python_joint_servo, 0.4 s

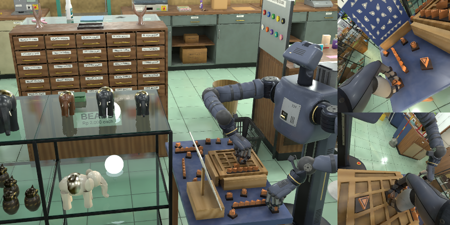R joints 83 21 -85 95 112 -69 -53, 421 51 865, 3 0 -100, -55 84 -1, 8, tips 16 31 124, 25 55 125, 6 52 125, -11 42 56, -22 42 51. L joints 80 88 -96 124 63 -44 30, 453 343 808, 1 0 -100, -96 28 -1, 9, tips 15 -35 124, 24 -59 126, 6 -58 125, -10 -40 63, -21 -39 57. Torso joints 579. Camera 1412 1379 1828, -38 -83 -41, -91 42 0
right.servo_j([1.457, 0.358, -1.480, 1.667, 1.948, -1.207, -0.932])
right.gripper.move(0.008)
right.move_thumb(0.016, 0.031, 0.124)
right.move_index(0.025, 0.055, 0.125)
right.move_middle(0.006, 0.052, 0.125)
right.move_ring(-0.011, 0.042, 0.056)
right.move_little(-0.022, 0.042, 0.051)
left.servo_j([1.404, 1.528, -1.669, 2.157, 1.101, -0.760, 0.522])
left.gripper.move(0.009)
left.move_thumb(0.015, -0.035, 0.124)
left.move_index(0.024, -0.059, 0.126)
left.move_middle(0.006, -0.058, 0.125)
left.move_ring(-0.010, -0.040, 0.063)
left.move_little(-0.021, -0.039, 0.057)
torso.move(0.579)

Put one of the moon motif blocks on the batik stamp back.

right.gripper.move(0.000)
right.move_thumb(0.016, 0.034, 0.123)
right.move_index(0.024, 0.053, 0.124)
right.move_middle(0.006, 0.051, 0.124)
right.move_ring(-0.011, 0.043, 0.056)
left.servo_j([1.412, 1.531, -1.660, 2.160, 1.117, -0.772, 0.513])
left.gripper.move(0.000)
left.move_thumb(0.016, -0.042, 0.122)
left.move_index(0.023, -0.055, 0.124)
left.move_middle(0.006, -0.054, 0.123)
left.move_ring(-0.010, -0.040, 0.059)
left.move_little(-0.020, -0.039, 0.054)
